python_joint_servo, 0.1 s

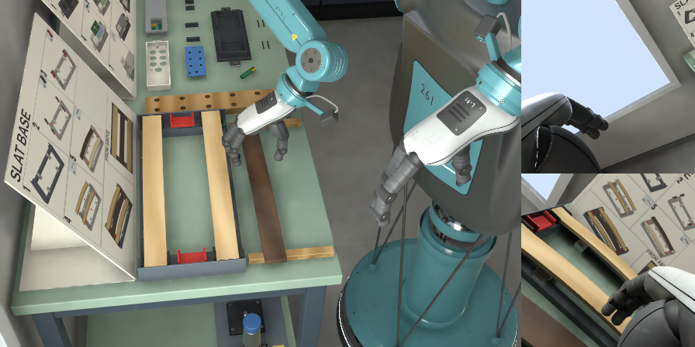R joints 115 30 -110 129 59 -92 122, 459 -121 85, 1 0 -100, 94 -34 1, 60, tips 15 10 124, 21 85 126, 4 85 126. L joints 118 53 -50 105 83 -115 46, 468 289 397, 0 0 -100, -100 0 0, 96, tips 15 12 123, 21 -106 124, 4 -106 125. Torso joints 229. Base. Camera 876 658 961, -33 -61 -72, -89 46 2
right.servo_j([2.008, 0.515, -1.918, 2.254, 1.024, -1.599, 2.131])
right.gripper.move(0.060)
right.move_thumb(0.015, 0.010, 0.124)
right.move_index(0.021, 0.085, 0.126)
right.move_middle(0.004, 0.085, 0.126)
left.servo_j([2.058, 0.921, -0.877, 1.826, 1.453, -2.010, 0.804])
left.gripper.move(0.096)
left.move_thumb(0.015, 0.012, 0.123)
left.move_index(0.021, -0.106, 0.124)
left.move_middle(0.004, -0.106, 0.125)
torso.move(0.229)
base.move(0.000, 0.000, 0.000)

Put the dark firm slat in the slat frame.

right.servo_j([2.004, 0.509, -1.917, 2.256, 1.026, -1.605, 2.139])
right.move_thumb(0.015, 0.009, 0.125)
